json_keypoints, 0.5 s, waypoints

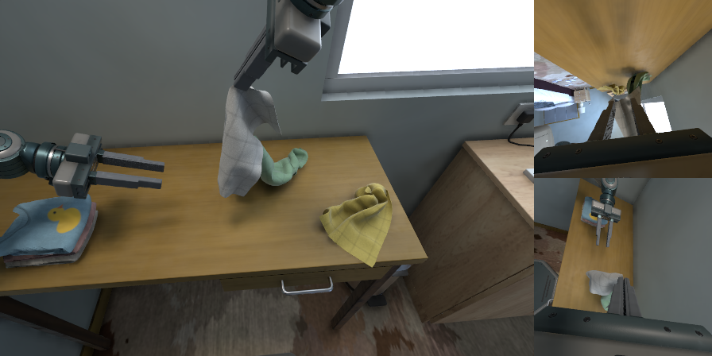R 537 1 1203, 39 46 -80, 91 -11 39, 2. L 530 203 994, 6 -93 -37, 100 4 6, 36. Base. Head -5 49. Camera 133 -5 1419, 65 -5 -75, -8 -100 0
{"right": {"points": [489.8, -54.0, 1298.1, 527.2, 2.3, 1198.3, 547.0, 0.0, 1206.8]}, "left": {"points": [522.6, 314.3, 1037.9, 558.1, 204.3, 995.3, 502.4, 201.8, 991.9]}, "base": [0.0, 0.0, 0.000], "head": [-0.081, 0.851]}

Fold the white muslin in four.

{"right": {"points": [489.8, -53.9, 1298.1, 527.4, 2.4, 1198.4, 546.9, 0.1, 1206.8]}, "left": {"points": [522.5, 314.2, 1037.9, 558.0, 204.2, 995.3, 502.3, 201.7, 991.9]}, "head": [-0.082, 0.851]}
